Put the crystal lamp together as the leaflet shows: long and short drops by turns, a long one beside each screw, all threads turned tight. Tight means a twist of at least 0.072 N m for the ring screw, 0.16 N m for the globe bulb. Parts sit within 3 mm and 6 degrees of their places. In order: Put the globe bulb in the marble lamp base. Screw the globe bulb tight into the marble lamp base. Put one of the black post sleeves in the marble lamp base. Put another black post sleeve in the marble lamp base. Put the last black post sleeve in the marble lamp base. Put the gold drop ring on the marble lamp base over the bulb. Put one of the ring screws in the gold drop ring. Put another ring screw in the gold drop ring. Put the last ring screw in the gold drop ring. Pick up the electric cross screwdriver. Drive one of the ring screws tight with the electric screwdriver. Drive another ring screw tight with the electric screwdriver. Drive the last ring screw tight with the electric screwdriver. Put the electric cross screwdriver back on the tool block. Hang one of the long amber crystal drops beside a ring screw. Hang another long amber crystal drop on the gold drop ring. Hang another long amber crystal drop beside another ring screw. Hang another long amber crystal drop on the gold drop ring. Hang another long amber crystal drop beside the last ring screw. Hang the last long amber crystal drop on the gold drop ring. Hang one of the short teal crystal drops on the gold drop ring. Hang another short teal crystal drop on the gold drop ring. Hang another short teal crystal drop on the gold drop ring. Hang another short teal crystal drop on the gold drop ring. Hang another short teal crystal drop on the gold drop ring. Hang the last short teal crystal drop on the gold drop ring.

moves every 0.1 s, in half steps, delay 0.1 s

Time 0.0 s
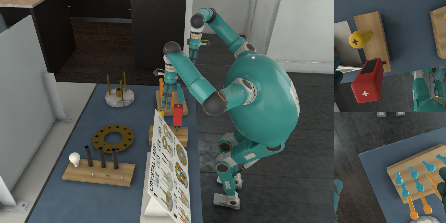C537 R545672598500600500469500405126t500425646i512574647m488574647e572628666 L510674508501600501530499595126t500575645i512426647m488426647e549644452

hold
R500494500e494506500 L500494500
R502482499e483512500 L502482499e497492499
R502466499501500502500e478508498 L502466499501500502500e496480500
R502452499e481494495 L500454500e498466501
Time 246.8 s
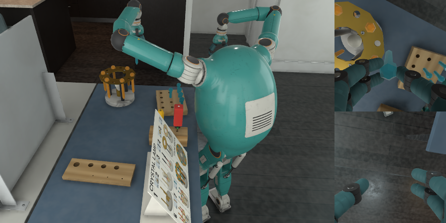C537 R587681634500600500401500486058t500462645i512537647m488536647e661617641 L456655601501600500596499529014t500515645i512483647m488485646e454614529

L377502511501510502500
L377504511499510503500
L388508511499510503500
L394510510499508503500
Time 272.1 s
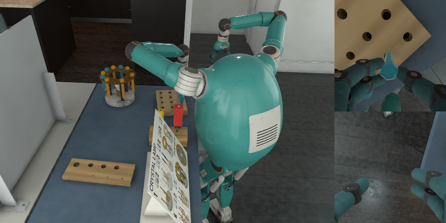C537 R585681610500600500401500486058t500462645i512537647m488536647e659617617 L526706585500600500570500572013t500516644i512484646m488488644e466632544

L464410495
L433416490t500487495
L410428487i500515495
L400436487e463470424
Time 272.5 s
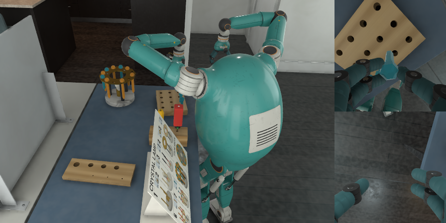C537 R586681610500600500401500486058t500462645i512537647m488536647e659617617 L516688583500600500570500572013t500516644i512484647m488488645e459623532

L400440487e467474425
L400442487e473480429
L397442485t500488495i500514494e478486434
L397440485e484484440
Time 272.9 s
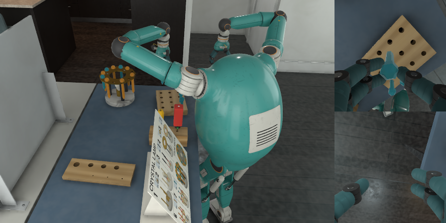C537 R586681610500600500401500486058t500462645i512537647m488536647e659617617 L493674580500600500570500572013t500516644i512484647m488488645e453618515

L399442485
L397440485t500489496i500514495m500505499
L397450485t500488495m500506498
L393456485t500488496m500505498
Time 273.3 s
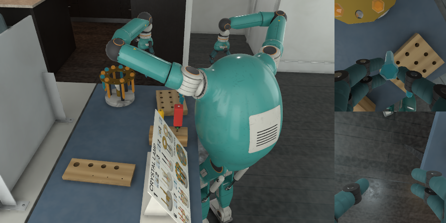C537 R586681610500600500401500486058t500462645i512537647m488536647e659617617 L471662576501600500570499572014t500516645i512484647m488487645e451616505

L387474483t500489496
L383488483499500503500t500487495i500515494m500506498
L383502483t500488495i500514494m500505498
L390512484t500487495i500515494m500506498e498502494
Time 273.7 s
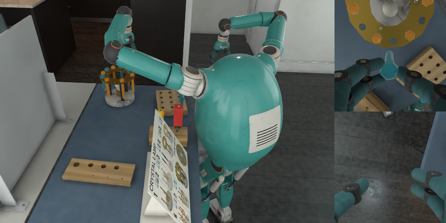C537 R585681610500600500401500486058t500462645i512537647m488536647e659617617 L446657573501600500570499571013t500516645i512484647m488488645e450618501

L421534487t500485494i500516494m500508497e496508495
L458548493
L484538498t500487495i500515494m500506498
Lt500491497i500512496m500504499
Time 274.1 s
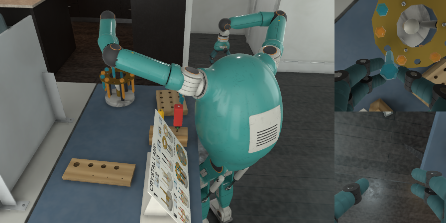C537 R585681610500600500401500486058t500462645i512537647m488536647e659617617 L432664570501600500570500571013t500516645i512484647m488488645e449620500

Lm500503499
hold
hold
hold
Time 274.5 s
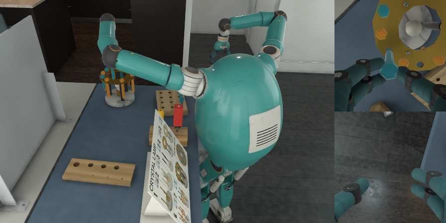C537 R585681610500600500401500486058t500462645i512537647m488536647e659617617 L432665570500600500570500571014t500517645i512484647m488487645e449620499

L501508497t500492497i500511496
L502518495m500503499
L500534496
L499548498
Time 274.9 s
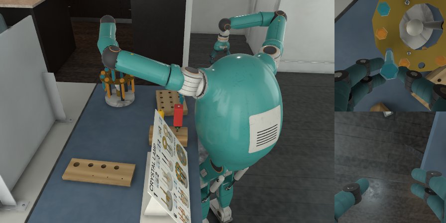C537 R586681610500600500401500486058t500462645i512537647m488536647e659617617 L432669570500600500570500572014t500517645i512484647m488487645e448621498

L500566500501500497500
L502580499
L501572497
L499554498t500491497
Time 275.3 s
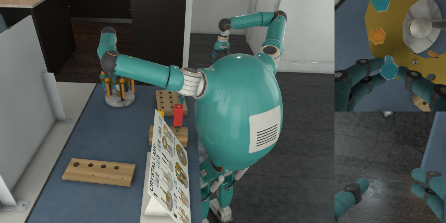C537 R585681610500600500401500486058t500462645i512537647m488536647e659617617 L432684569501600500570499572014t500517645i512484647m488487645e447626497

L500528500t500490496i500513495m500505498
Lt500492497i500511496m500503499
L503506501t500490496i500512496m500504498
Lt500488495i500513495m500506498
Lt500490496i500511496m500505498
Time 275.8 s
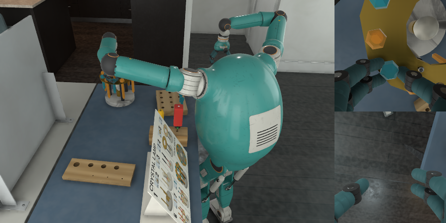C537 R586681610500600500401500486058t500462645i512537647m488536647e659617617 L432687569500600501570499572014t500517645i512484646m488488645e447627497

Lt500497499i500504499m500502500
L503496501t500501500i500499500m500499500
L509462501t500503500i500498500m500498500
L522428502500500500500t500504500i500497500m500496500
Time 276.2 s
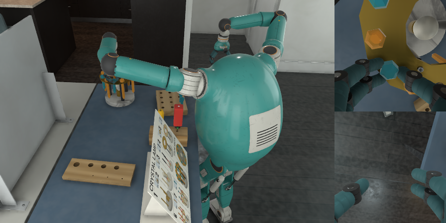C537 R585681610500600500401500486058t500462645i512537647m488536647e659617617 L432686569501600500570499572016t500518645i512482647m488487645e447627497

L563438501t500504500i500497500m500495500e506472493
L602470502t500506500i500494500m500492501e506474493
L617490502m500493501
L622498503m500494501
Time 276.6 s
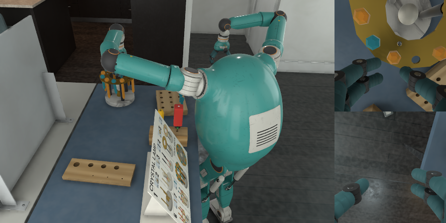C537 R586681610500600500401500486058t500462645i512537647m488536647e659617617 L448676570500600501570500572027t500523645i512478647m488480646e448621496

L621510501
L619518501
L620524503
L619530501
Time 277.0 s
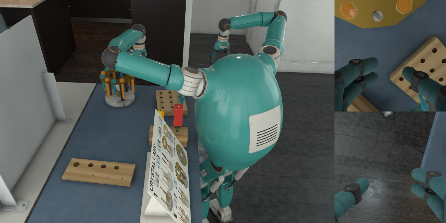C537 R585681610500600500401500486058t500462645i512537647m488536647e659617617 L475678570499600500570500572032t500525645i512475647m488476646e449621502

L619532501e513496559
L619530501
L617530500
L617534500
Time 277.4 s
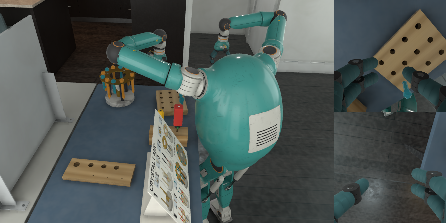C537 R586681610500600500401500486058t500462645i512537647m488536647e659617617 L501685571499600500570501572033t500525645i512475647m488476646e453622518

L615538501
L607542502
L574554501e535524566
L539562500e520528539
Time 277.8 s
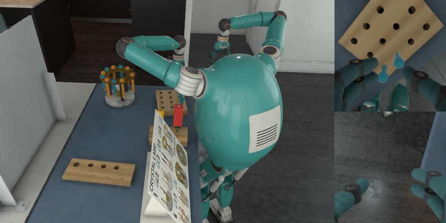C537 R586681610500600500401500486058t500462645i512537647m488536647e659617617 L524694571499600500570501572033t500525645i512475647m488476646e462626536

L512542497
hold
hold
hold
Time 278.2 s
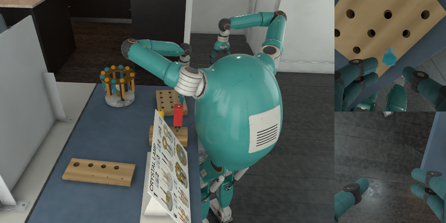C537 R585681610500600500401500486058t500462645i512537647m488536647e659617617 L527701571499600500570500572033t500525645i512475647m488476646e462628538

L500524504
L499546507499502498500
L500544504
L501528502
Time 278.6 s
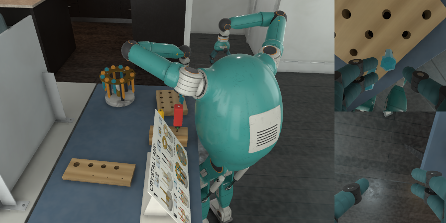C537 R585681610500600500401500486058t500462645i512537647m488536647e659617617 L527707572500600499570500571033t500525645i512475647m488476646e462633539

L500514500
hold
hold
L500500500
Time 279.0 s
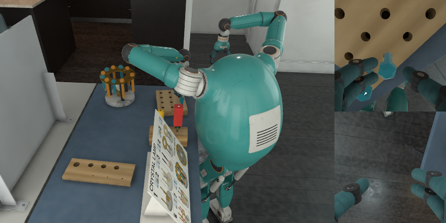C537 R585681610500600500401500486058t500462645i512537647m488536647e659617617 L527710572500600500570500571033t500525645i512475647m488476646e462634540

Lt500497500i500504500m500504500
Lt500490500i500511500m500510500
Lt500494499i500505499m500505499
Lt500499500i500502500m500502500
Lt500499500i500502500m500501500
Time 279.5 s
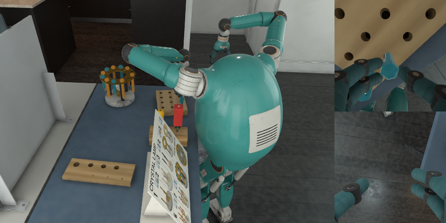C537 R585681610500600500401500486058t500462645i512537647m488536647e659617617 L527710572500600500570500571020t500519645i512481646m488482646e462634540

Lt500488496i500510497m500509497
Lt500478491i500518494m500517494
Lt500475488i500521491m500519492
Lt500478489m500515494
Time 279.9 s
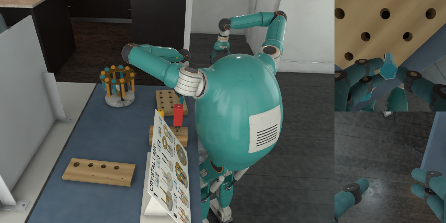C537 R585681610500600500401500486058t500462645i512537647m488536647e659617617 L527710572500600500570500571012t500515644i512483646m488488645e462634540

L500492500t500483492i500519493m500511496
L500478500t500487494i500516494m500508497
L497444503t500488495i500515495
L490412506m500507497
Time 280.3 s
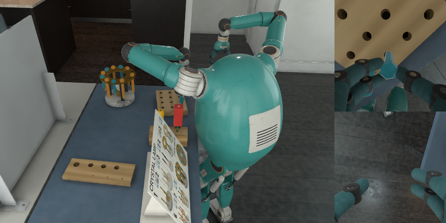C537 R585681610500600500401500486058t500462645i512537647m488536647e659617617 L527704572500600500570500571013t500515644i512483646m488487645e462631539

L459408516t500486494i500516494m500509497
L426420530500502500500t500487495i500515495m500508498
L404430539t500489496i500514495m500506498e475468443
L396436542499504503500
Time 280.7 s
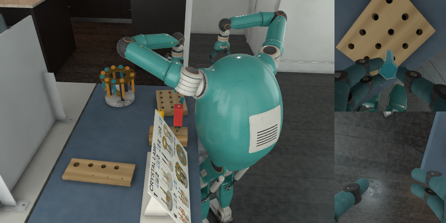C537 R585681610500600500401500486058t500462645i512537647m488536647e659617617 L513685578501600500571499571013t500516644i512483647m488488645e457622528

L396438542i500513495
L396440542500504500500
L394440543t500490496i500512495m500505498
L394442543501504502500m500504498
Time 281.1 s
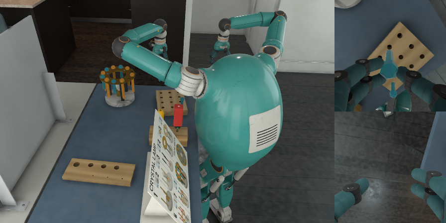C537 R586681610500600500401500486058t500462645i512537647m488536647e659617617 L490672587501600500573499569013t500516645i512483647m488488645e455619521

L394442543t500489495i500513495m500505498
L394444543499504503500t500487495i500514495m500507498
L391454544499504503500t500485494i500516494m500509497
L394472543
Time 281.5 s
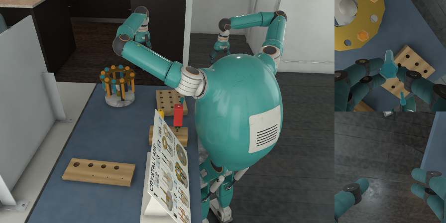C537 R586681610500600500401500486058t500462645i512537647m488536647e659617617 L466660596501600499575499566013t500516644i512483647m488488645e457618525

L420510532501502504500
L451542522501502504500t500486494i500515494m500508497
L478536509
L494512502t500492497i500511496m500503499
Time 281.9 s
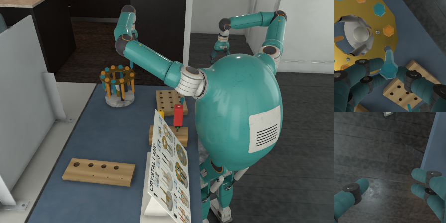C537 R585681610500600500401500486058t500462645i512537647m488536647e659617617 L454665601501600500576500566013t500516644i512483647m488488645e458621529

hold
hold
hold
hold
L499508498497502499500e502496499
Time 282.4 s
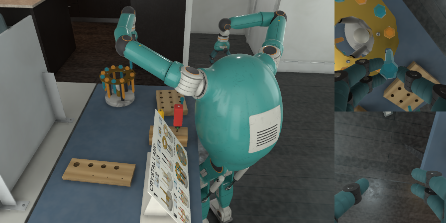C537 R585681610500600500401500486058t500462645i512537647m488536647e659617617 L454665601500600500576500566014t500516645i512483647m488487646e458621528

L500518494496502495500
L500532496
L499548498
L500568500
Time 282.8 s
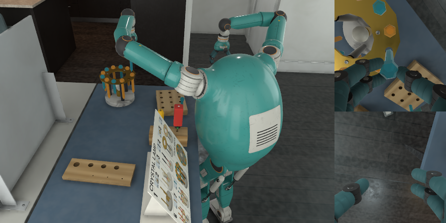C537 R586681610500600500401500486058t500462645i512537647m488536647e659617617 L454670600502600498576499565014t500516645i512483647m488487646e457623528

L499580498
L499572498
L500554500
L502528499
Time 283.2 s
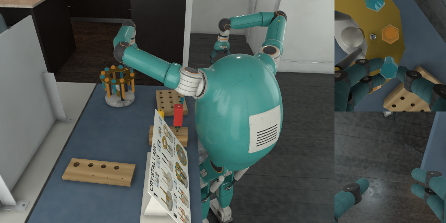C537 R585681610500600500401500486058t500462645i512537647m488536647e659617617 L453686600502600498576500565014t500516645i512483647m488487646e455630527

L502508499
Lt500489496i500512496m500505498
Lt500487495i500513495m500507497
Lt500490496i500511496m500506498
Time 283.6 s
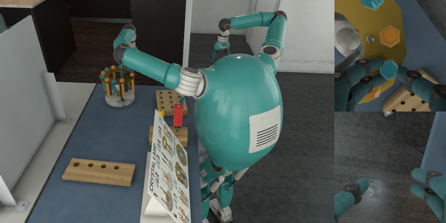C537 R586681610500600500401500486058t500462645i512537647m488536647e659617617 L454687600502600499576500565013t500516645i512484646m488488645e455630527

Lt500497499i500504499m500502500
L502496499t500501500i500499500m500499500
L509460496t500502500i500498500m500497500
L522428489t500503500i500497500m500496500
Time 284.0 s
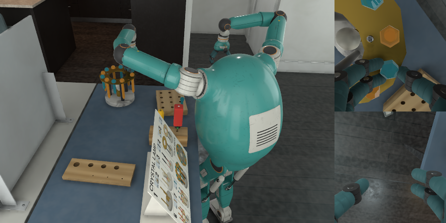C537 R585681610500600500401500486058t500462645i512537647m488536647e659617617 L454686600502600498576500565016t500518645i512482646m488487646e455629527

L558438468t500504500i500496500m500495500
L591478448500500500500t500506500i500494500m500491500
L606502438m500492501e486480456
L606514438
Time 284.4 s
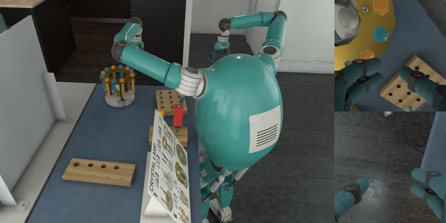C537 R586681610500600500401500486058t500462645i512537647m488536647e659617617 L468676592501600499576500565027t500523645i512477646m488480646e453623519

L609522439t500502500
L607528439501500497500
L607530439m500499500
L607532439
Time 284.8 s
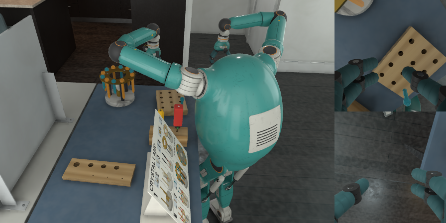C537 R586681610500600500401500486058t500462645i512537647m488536647e659617617 L492681579501600500576500565032t500525645i512475646m488476647e452623516

L609532439500500500500
L605532440e518496540
L605536440e523498551
L599540445e530508563
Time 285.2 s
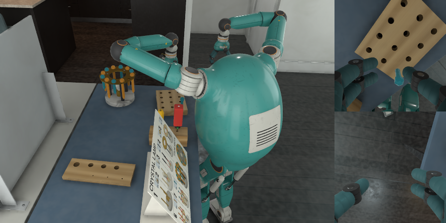C537 R585681610500600500401500486058t500462645i512537647m488536647e659617617 L515689565499600500576500565033t500526645i512475646m488476647e456622525

L569554462
L535564479
L511542491
hold
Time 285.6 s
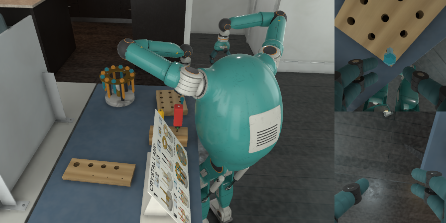C537 R586681610500600500401500486058t500462645i512537647m488536647e659617617 L528701558500600500576501565033t500526645i512475646m488476647e459629534

L500500500
hold
hold
hold
L499500503
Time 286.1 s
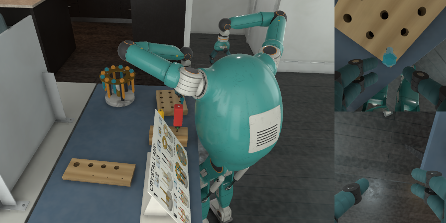C537 R585681610500600500401500486058t500462645i512537647m488536647e659617617 L528701558500600500576500565033t500526645i512475646m488476647e459629534

hold
hold
hold
L501524502
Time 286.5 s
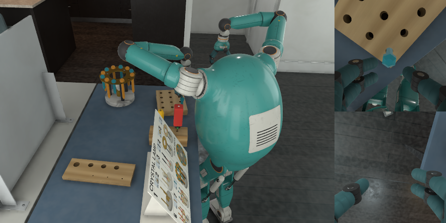C537 R585681610500600500401500486058t500462645i512537647m488536647e659617617 L528701559500600500576500565033t500526645i512475646m488476647e459629534

L501546502
L501544502
L501528502
L500514500
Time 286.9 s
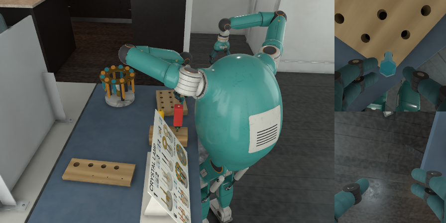C537 R585681610500600500401500486058t500462645i512537647m488536647e659617617 L528709559500600500576500565033t500526645i512475646m488476647e459635536

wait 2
Lt500497500i500504500m500504500
Lt500490500i500511500m500510500
Lt500494499i500504499m500505499
Lt500499500i500502500m500502500
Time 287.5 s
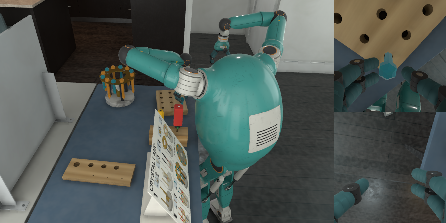C537 R585681610500600500401500486058t500462645i512537647m488536647e659617617 L528710559500600500576500565022t500520645i512481646m488481647e459635536

Lt500499500i500501500m500501500
Lt500488496i500510497m500509497
Lt500478491i500517494m500517494
Lt500500501i500501500m500500501
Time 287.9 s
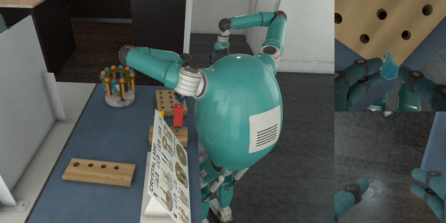C537 R585681610500600500401500486058t500462645i512537647m488536647e659617617 L528710559500600500576500565015t500516644i512483646m488486645e459635536

Lt500492497i500510497m500504499
Lt500485493i500515494m500510496
Lt500485493i500514495m500510496
L500494500i500515495
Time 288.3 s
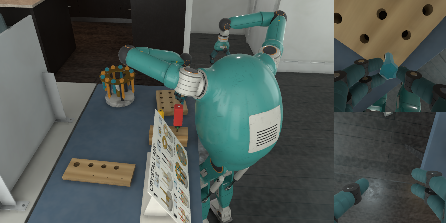C537 R585681610500600500401500486058t500462645i512537647m488536647e659617617 L528710559500600500576500565013t500515644i512483646m488487645e459635536

L500480500t500486494
L498448501e500460489
L493422503500496500500t500487495i500514495m500508497e497442477
L467416509500486500500e486444454
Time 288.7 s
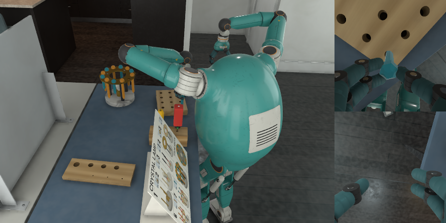C537 R585681610500600500401500486058t500462645i512537647m488536647e659617617 L527702559500600500576500565013t500515644i512483646m488487645e459627533

L437424519500476500500e472456431
L415438524500468500500e471470423
L406446525500462500500
L403450526498460501500t500488495i500513495m500507498
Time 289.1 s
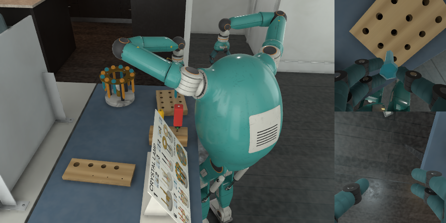C537 R585681610500600500401500486058t500462645i512537647m488536647e659617617 L513686563500600500561500579013t500515644i512483646m488487645e453620517

L403452526498462501500
L403452526500462500500t500487495i500514495
L403452526501462502500
L403452526501462502500t500489496i500513496
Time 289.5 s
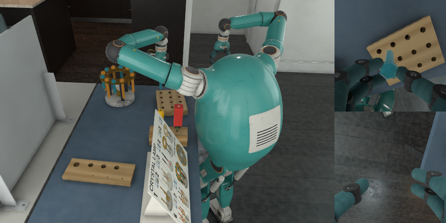C537 R585681610500600500401500486058t500462645i512537647m488536647e659617617 L491675568501600500535500594013t500515644i512483646m488487646e451618506

L403452526499462503500t500487495i500514495m500508497
L403452526499462503500t500485494i500515494m500509497
L401454527501460502500t500484493i500516493m500510496e504486500
L403462526501462502500i500516494m500509497
